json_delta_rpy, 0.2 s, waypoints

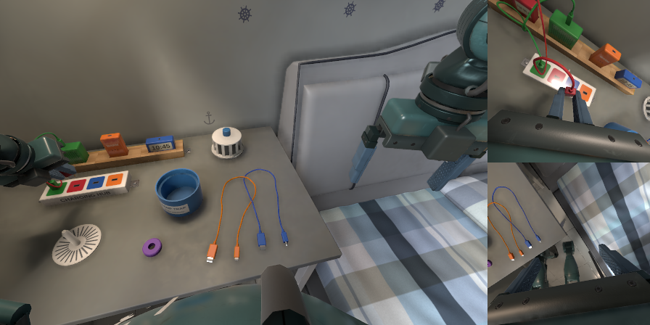R 369 -193 996, 0 0 -100, 0 -100 0, 110. L 403 478 877, 51 15 -85, 57 -80 20, 17. Base. Camera 111 11 1249, 71 10 -69, 14 -99 0

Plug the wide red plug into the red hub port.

{"right": {"position": {"x": 0.0, "y": 0.2, "z": 0.1}}, "left": {"position": {"x": -8.3, "y": 17.0, "z": -18.4}, "rotation": {"roll": 9.7, "pitch": -1.2, "yaw": -9.2}, "grip": 0.00}, "base": {"forward": 0.0, "left": 0.1, "turn_left": 0.0}}
